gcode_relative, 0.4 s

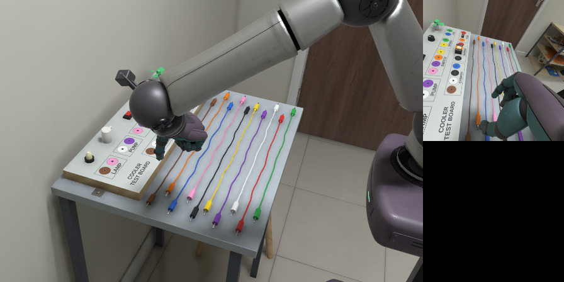R 563 113 947, 26 -12 -96, -41 -91 0, 30, tips 15 14 125, 15 76 125, 6 43 74, -10 40 66, -21 39 60. Base. Camera 288 787 1534, 22 -76 -61, -94 -32 7

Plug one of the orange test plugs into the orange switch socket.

G91 G1 X0.6 Y-2.2 Z-7.5 A4.0 B8.0 C-17.1 S9.7
M100 (thumb) -0.1 11.8 0.1
M100 (index) 0.0 -7.7 0.2
